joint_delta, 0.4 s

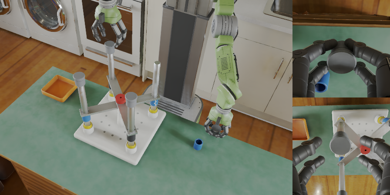R joints -11 12 87 19 109 161 30, 557 -102 378, 0 0 -100, 0 100 0, 60, tips 18 -38 147, 18 38 147, -18 38 147, -18 -38 147. L joints 24 12 37 32 150 97 37, 522 391 43, -1 0 -100, 0 100 0, 9, tips 20 12 144, 18 -14 145, -18 -12 145, -18 14 145. Torso joints 842. Base. Camera 1360 425 1081, -62 -27 -74, -44 90 4

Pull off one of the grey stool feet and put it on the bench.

R500497497504501498502501i500500500m500500500r500500500 L501534450466532429528491t496479489i503539473m503537474r503460473 T502 B500500500
